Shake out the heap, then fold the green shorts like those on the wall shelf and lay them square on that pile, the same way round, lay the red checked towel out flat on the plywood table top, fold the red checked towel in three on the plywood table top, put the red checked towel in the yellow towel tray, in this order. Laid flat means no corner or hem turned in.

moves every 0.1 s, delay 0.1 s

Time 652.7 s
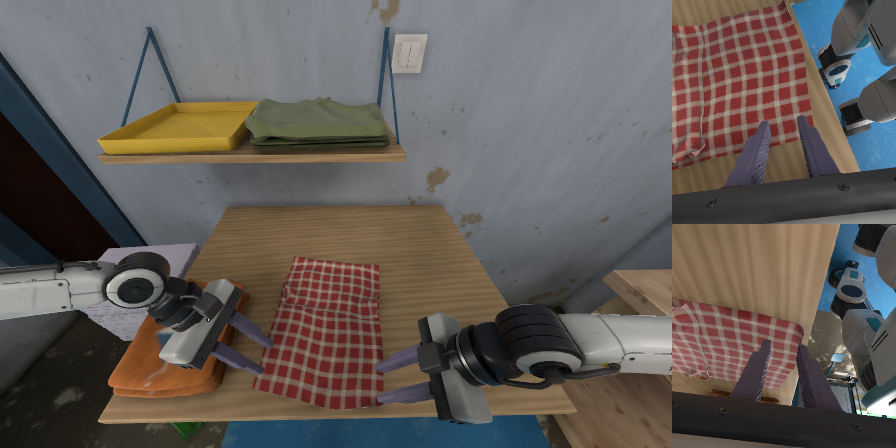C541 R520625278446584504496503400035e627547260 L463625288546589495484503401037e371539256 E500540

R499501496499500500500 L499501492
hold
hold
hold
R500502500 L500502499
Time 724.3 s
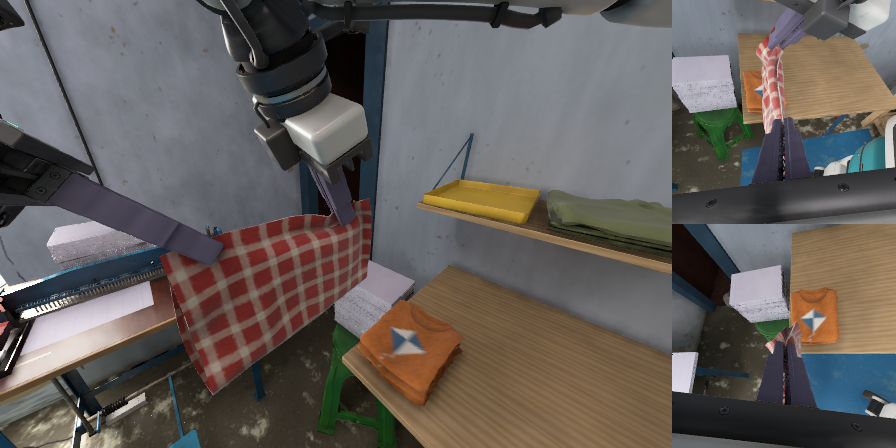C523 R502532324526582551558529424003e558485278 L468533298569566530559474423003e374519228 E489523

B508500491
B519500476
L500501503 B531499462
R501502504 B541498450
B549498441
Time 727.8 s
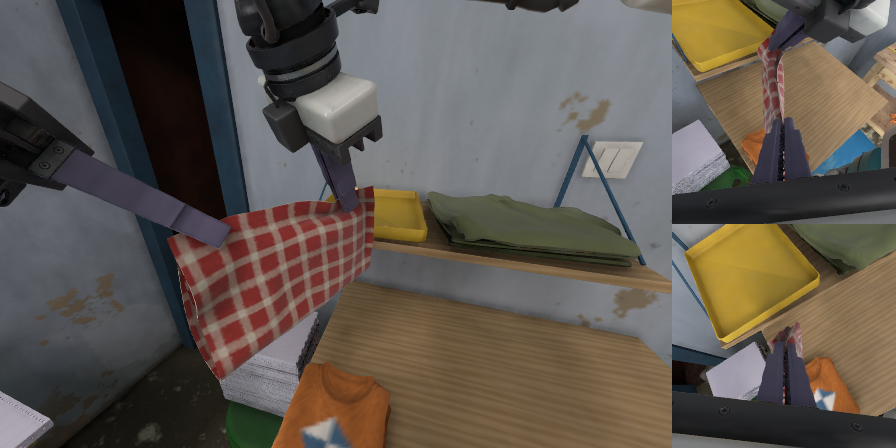C523 R504527327524581554561531427003e560485277 L470527299569565533561472426003e375517229 E489523

R505479509503496499500 L510478504499494497500
R504479510503495500500 L510477505499494496500
R504479510503495500500 L510478504499494496500e508486500
R505479510503496499500 L511478504499494496500e509485500
R505479510503496499500 L511480504499495497500e509487502
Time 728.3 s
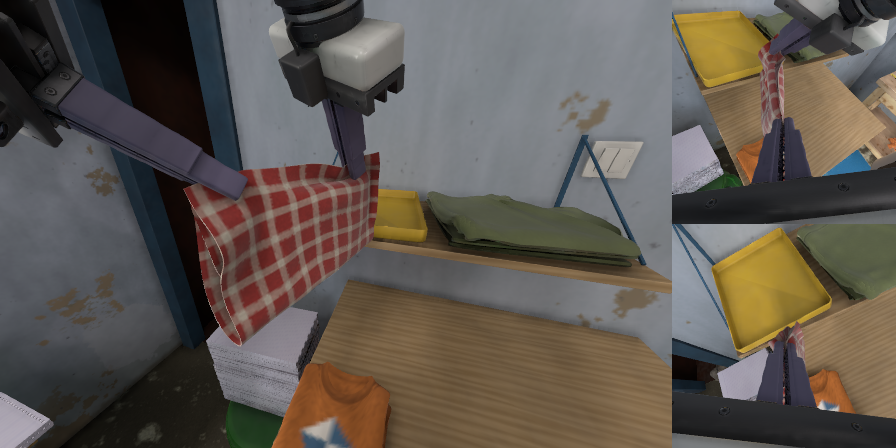C523 R506516332519578560567534434003e563484275 L476515301569561540567466434003e379510231 E489523

R506481511503496500500 L512481506499494497500e510487503
R507485513503495500500 L514485508500494496500e510487502
R509488515503495500500 L516488509500493496500e510488502
R510491517503494500500 L518492510500493497500e511488504
R511494518503494500500 L519495512500493497500e513487504
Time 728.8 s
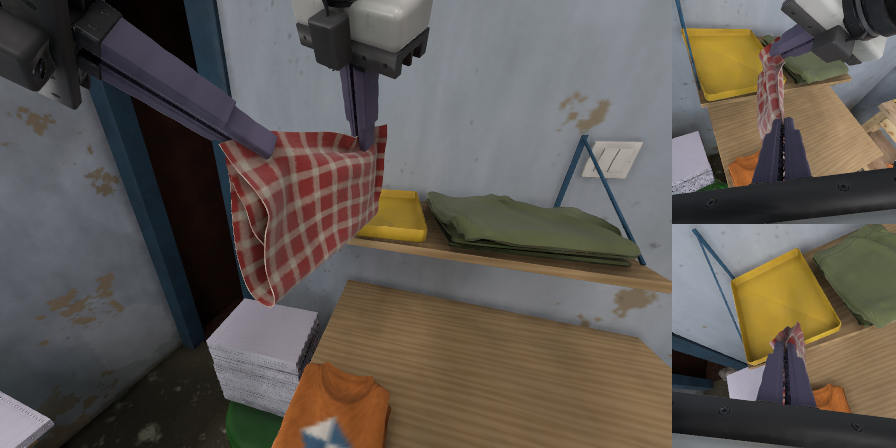C523 R510507339514575565573537442003e567484275 L483507305567557547573461443003e384503232 E489523

R512496519503494500500 L520496513500492497500
R513497519504494500500 L520497513500492497500
R513497519504494500500 L520497512500493497500
R512497519503494500500 L520497512500493496500
R512497520503494500500 L520496513501492496500
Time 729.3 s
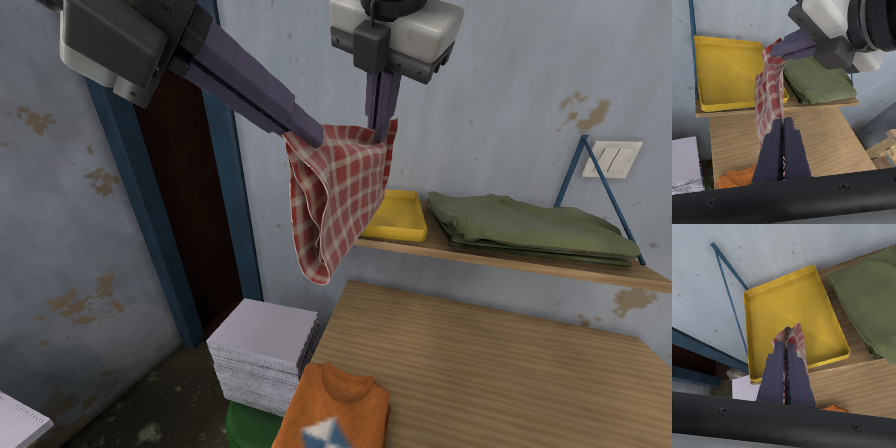C523 R516505349506571570579540453003e576487277 L494505312563554555577457454003e393496235 E489523

R512497520503494500500 L519497513501492497500
R512497520503494501500 L519497514500493497500e521484500
R512498520503495501500 L518498514500494497500
R511499521502496500500 L517499515500494497500
R510500522502497500500 L516500517500495498500
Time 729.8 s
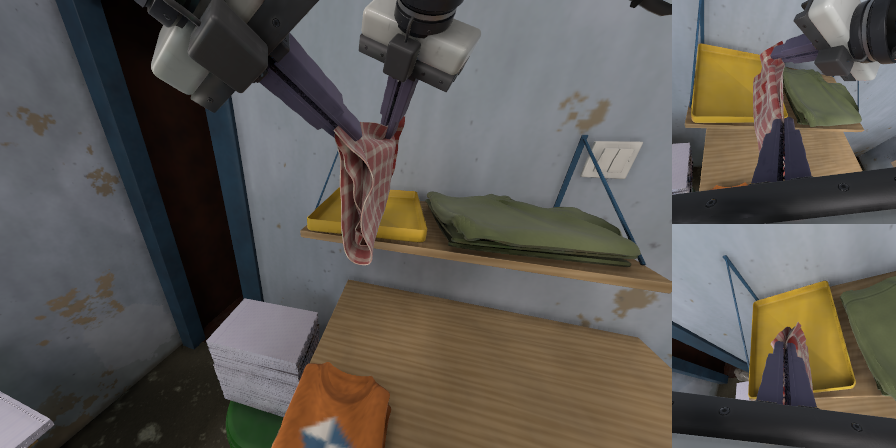C523 R523504360498568574583543464003e583491279 L505504321558550564580452464003e403488237 E489523

R510500522502497501500 L515499518501496498500
R510501522502497501500 L514500518501496497500
R510500521501496501500 L515500518500495497500
R510500521501496501500 L514500519500495498500
R510501522502497501500 L515500518501496498500
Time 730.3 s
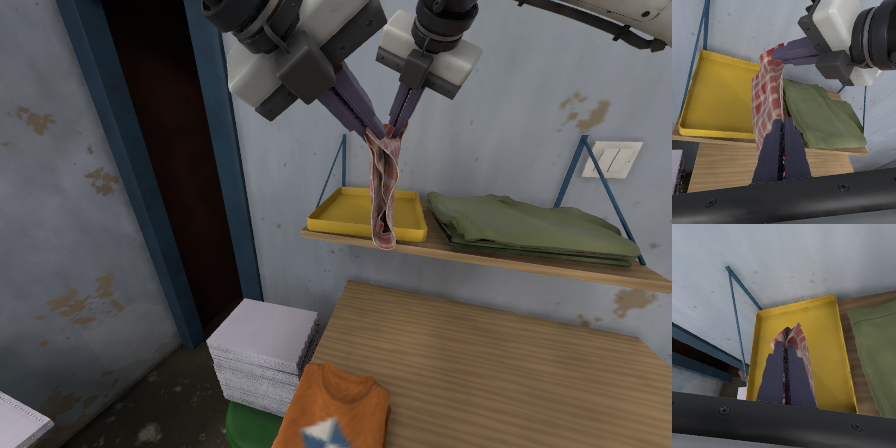C523 R527504371492566574584544469003e586496283 L512504330555548569581449471003e415484241 E489523

R510500522502497501500 L514500518501496497500e522496505
R509500521502497500500e501504503 L514500518500495497500e523496505
R509500521502497500500 L514500518500495498500e523497507
R509500521502496501500 L514501519500496498500e523499508
R509501522 L514501520500496497500
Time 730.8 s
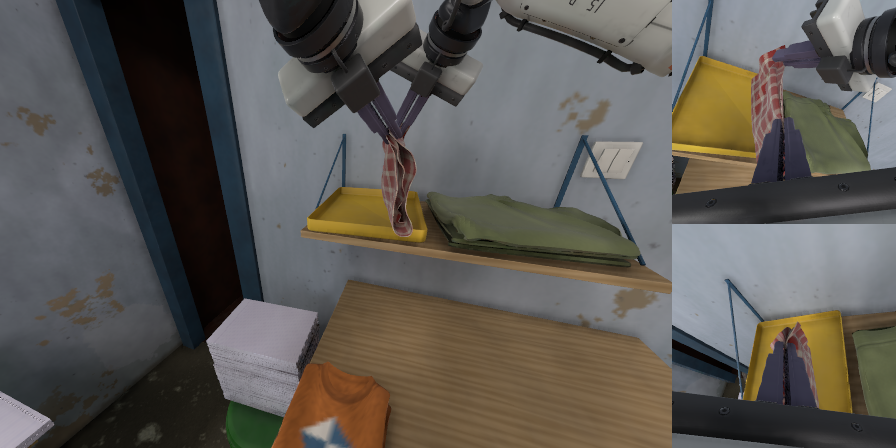C523 R533504384486564575586546477003e587499285 L521504341550545574581446478003e427483246 E489523

R510501522501499501500 L512501520
R509501521 L511501520500499498500
R509501522502500500500 L510501521500500498500
R509502522 L510502521500500498500
R509502521 L509502521500500498500
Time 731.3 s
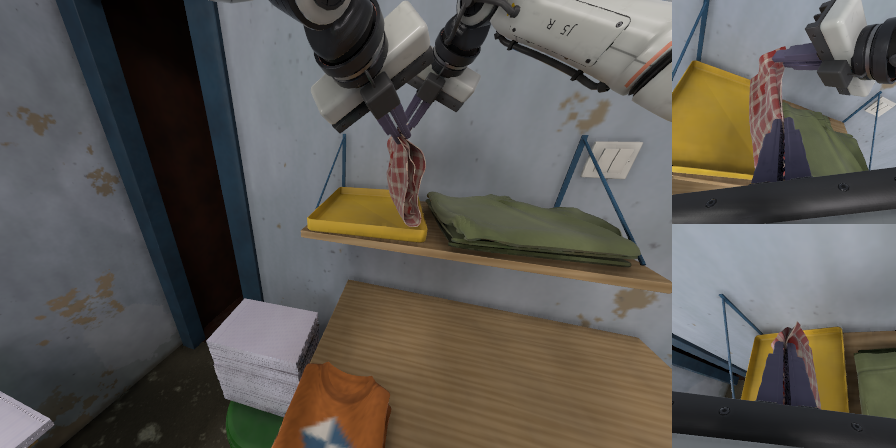C523 R538505395483563576586547479003e583502290 L528505353550544575580443481003e437486253 E489523

R509501520 L508501520500500498500
R507500518502501501500 L507501518
R507501516 L507501515500500499500
R506501513 L506501512500500499500
R504500509 L504501509
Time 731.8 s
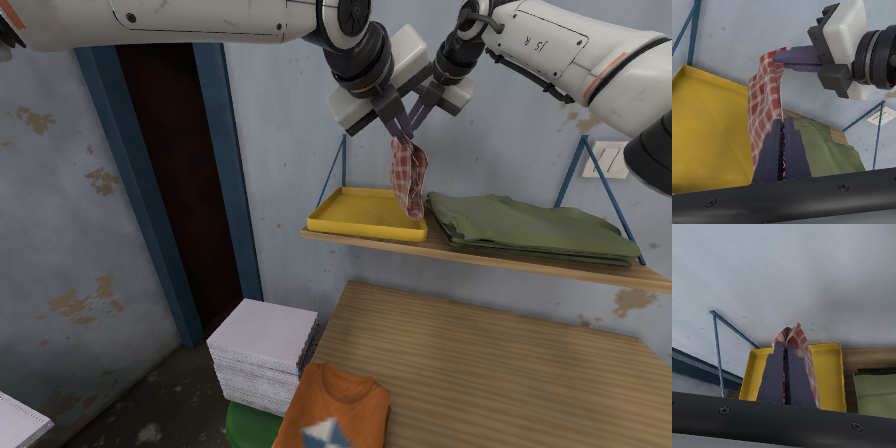C523 R542506405483562576585549479003e576504293 L532506363551543575578440481003e444493261 E489523

R501499505 L501500504
hold
hold
R501500500
hold
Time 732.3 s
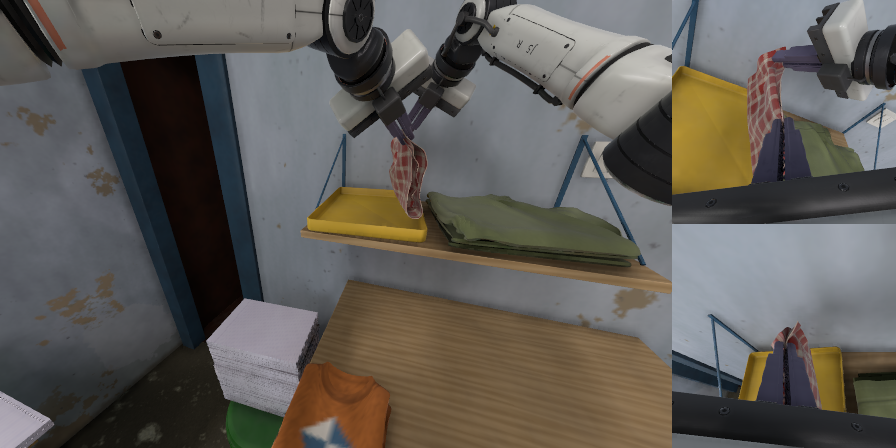C523 R543505407483562577585549479003e572504294 L533506364551543575578440481003e446495263 E489523

hold
hold
hold
hold
L500500500
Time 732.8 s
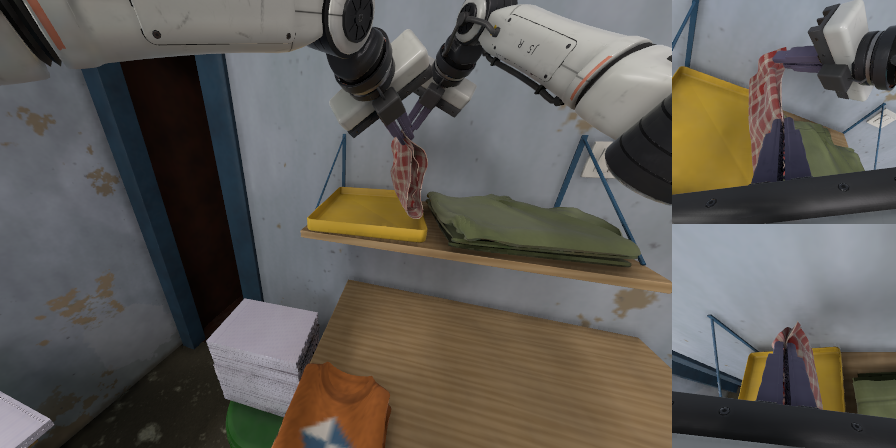C523 R543506407483562577585549479003e573504294 L533506364551543575578440481003e446495263 E489523

hold
hold
hold
hold
hold
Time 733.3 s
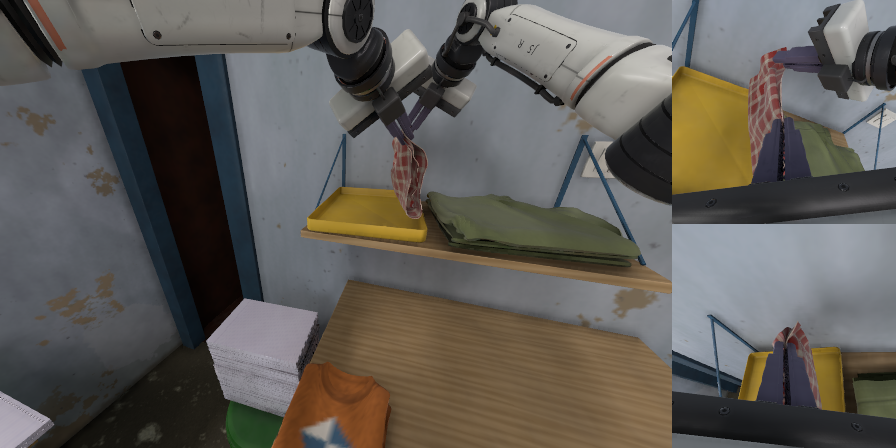C523 R543506407483562577585549479003e573504294 L533506364551543575578440481003e446495263 E489523

hold
hold
hold
hold
hold
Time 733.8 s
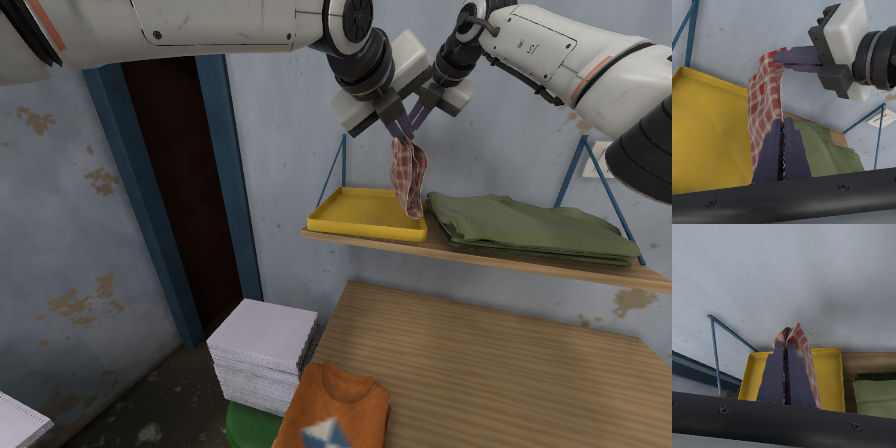C523 R543506407483562577585549479003e573504294 L533506364551543575578440481003e446495263 E489523

hold
hold
R499501502 L500501501
R499503503 L499503502
R499506504 L498505504500500501500
R499508505 L498507504
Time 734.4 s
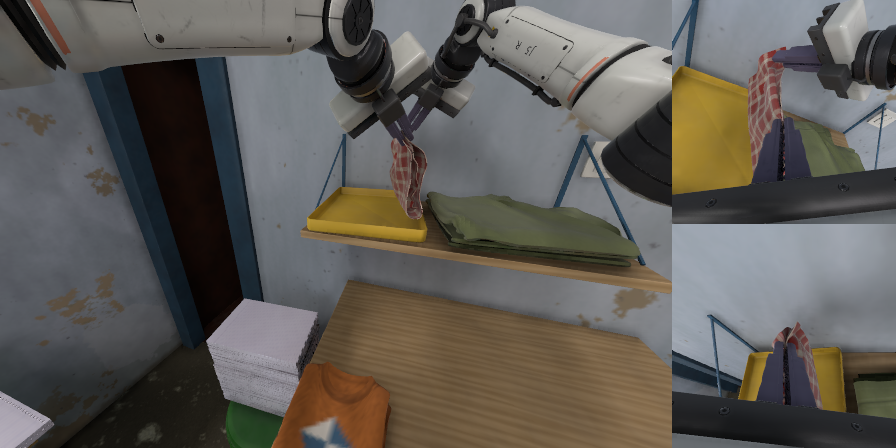C523 R543506407483562577585549479003e572505295 L533506365551543575578440481003e446495263 E489523

R498509505 L499509504501501502500
R498510504500500499500 L498510504
R499511503 L497511503500500502500e500500500
R498512503500500499500 L498512501499500502500
R498512502 L498512500499501502500
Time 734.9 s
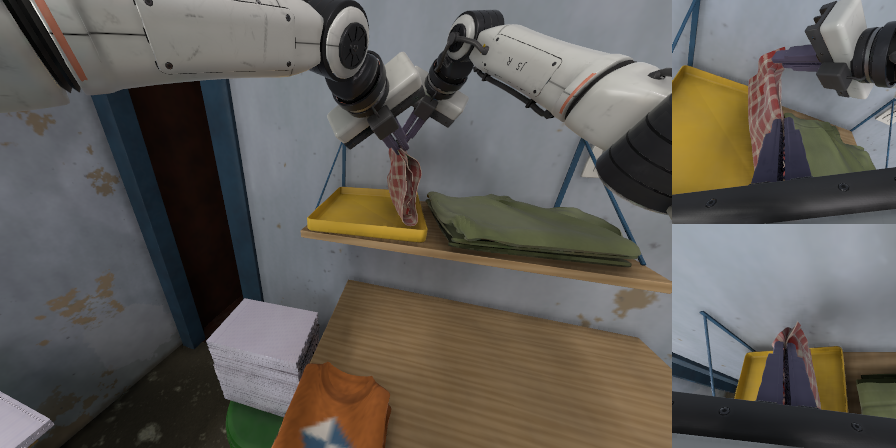C523 R542511409484562577585548479003e574507296 L531511367550544575580443480003e446497264 E489523

R497513501499499499500 L496513501499501502500
R496513502499499499500 L495512501499501502500
R494512502499500499500 L494511501498501503500
R494511502499500499500 L494511501498501503500
R493511502 L494511501499501502500
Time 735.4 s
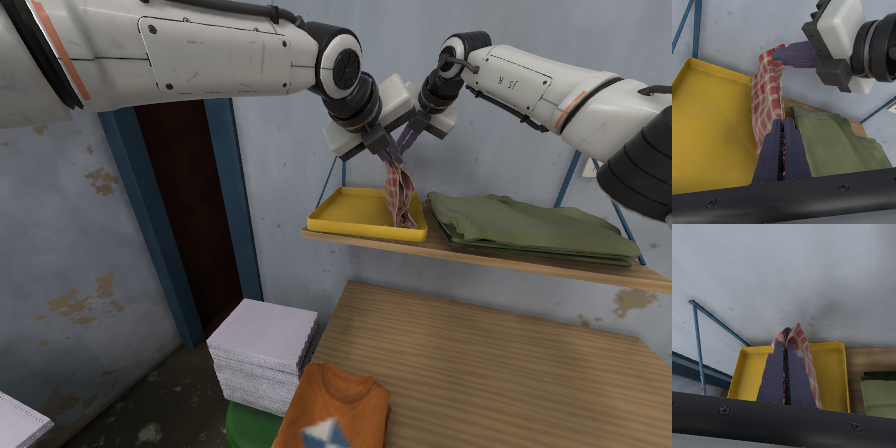C523 R540518410485564576586546479003e575509297 L529518368549548573582446480003e444498266 E489523

R493511502499499500500 L493511501
R493510502 L493510501500501501500
R493508501 L494509501
R495507501 L495507501499500501500
R497506502 L496505501
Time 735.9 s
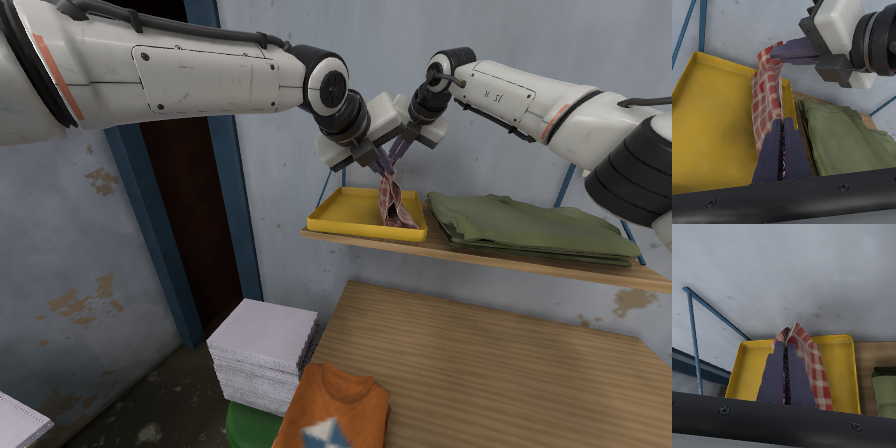C523 R536524411484565574587545479003e574511298 L526524369549549572583448479003e440500267 E489523

R498505502 L497504500
R498503501 L498503500
hold
hold
hold
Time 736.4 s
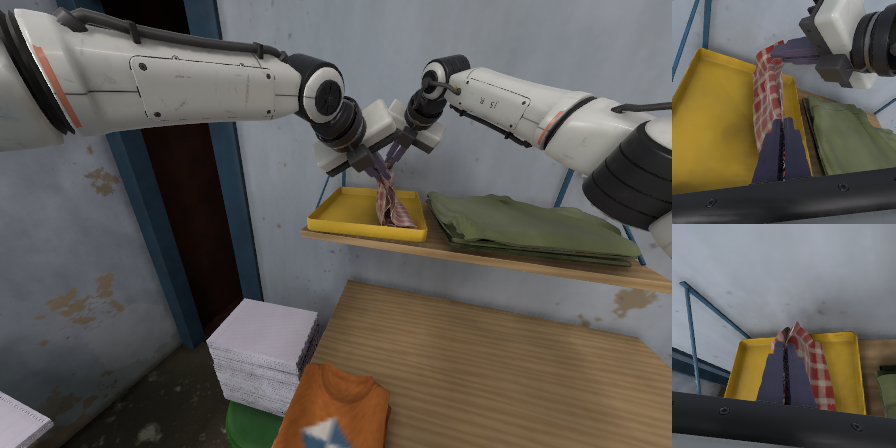C523 R535526411484565574587545479003e575512298 L525526369549550572583448480003e439500267 E489523

hold
hold
hold
hold
R499501500 L498501500e500498498
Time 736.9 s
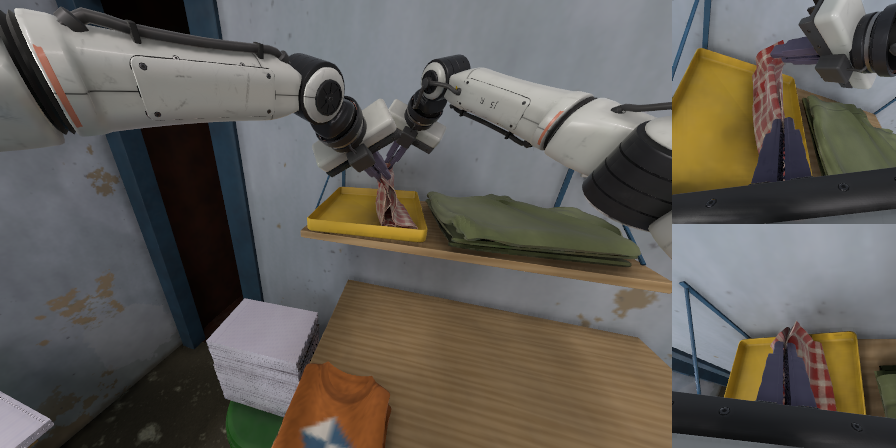C523 R535526411484565574587545479003e575512298 L525526369549550572583448480003e439500267 E489523

R497503501 L496503501e499499499
R495504502499500500500 L495504501499501501500e497501501
R494506502 L494506501499501502500
R493507502 L493507501499501502500
R493508502500499499500 L492508501499501502500
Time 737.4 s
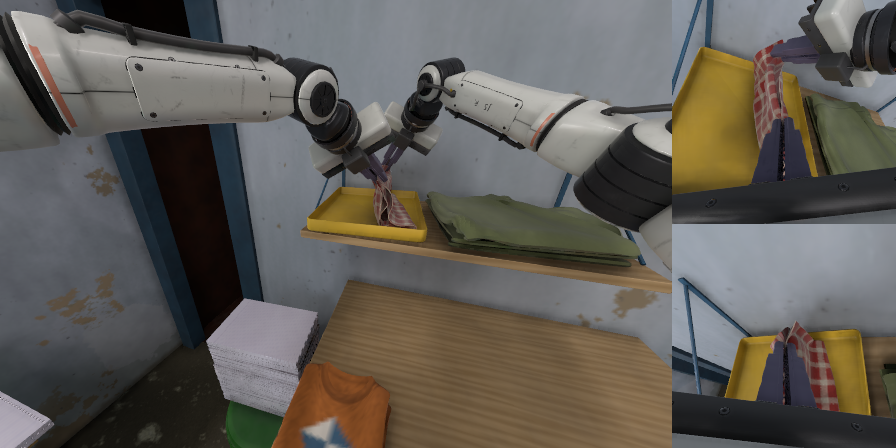C523 R533527412484566574587545478003e573512299 L523527369548551571584449480003e439500267 E489523

R491508502499499499500 L491508502499501502500
R491509502 L491508502499501502500
R491509503 L491509502499501502500
R492508503 L492509502499501502500
R491508502499499499500 L492508502499501502500
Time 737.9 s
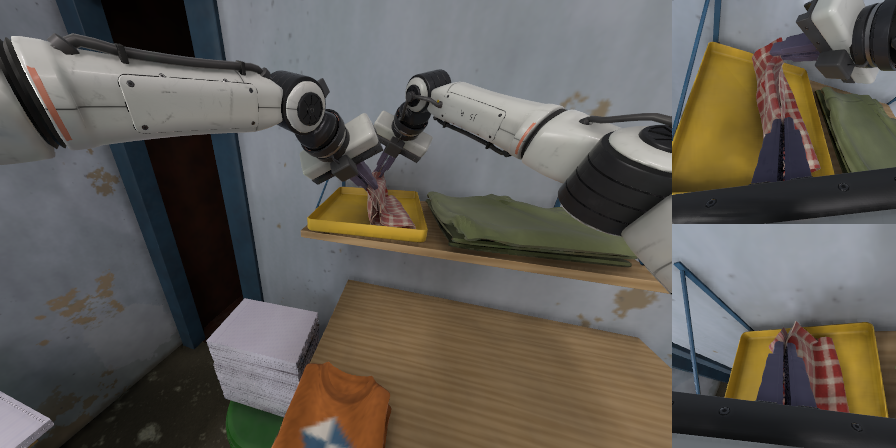C523 R528532413484567573587544479003e570514300 L518532370548554569585452479003e435502268 E489523

R491509502 L491508502499500502500
R491509503 L490509502499500503500
R492509503 L491509502499501503500
R492508502500500500500 L492509502499501503500
R492509502499500500500 L491509502499501503500
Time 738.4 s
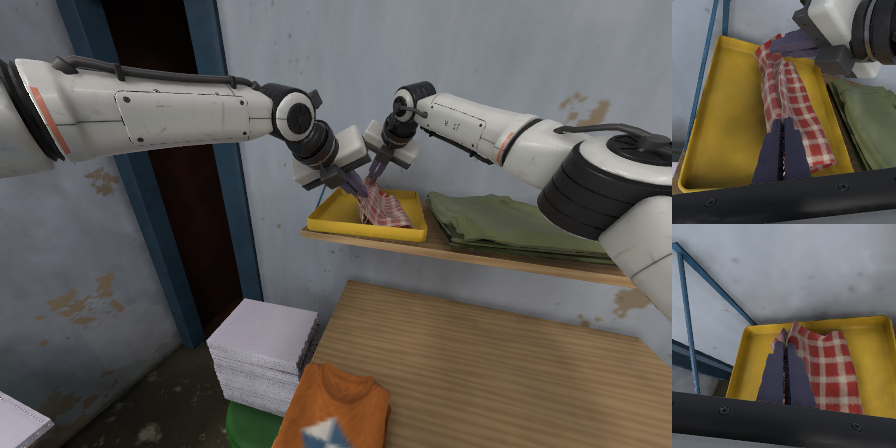C523 R523537414484568572588543479003e566516302 L513537372546558567587456478003e433504270 E489523

R492509503499500499500 L491509502499500503500
R491509503 L491509502499500502500
R491509502 L491509502499501502500
R492509502499500500500 L492509502499501502500
R492509502499499499500 L492509501498501502500
